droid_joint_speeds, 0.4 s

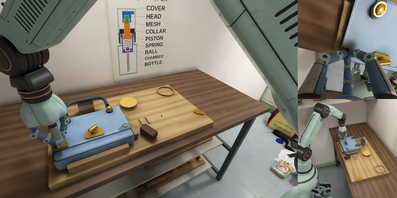R joints -42 31 90 -9 52 149, 384 363 111, -1 0 -100, -21 -98 1, 1, tips 0 -9 145, 8 4 145, -7 4 145. Torso joints 201. Base. Camera 12 278 462, 73 -40 -56, -45 -89 4

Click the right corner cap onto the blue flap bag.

[0.22, -0.37, 0.31, 0.05, 0.02, -1.22, 0.70, 0.000, -0.020, -0.001, 0.016, 0.010, -0.001, -0.016, 0.009, -0.001, 0.001, 0.000, 0.000, 0.000]
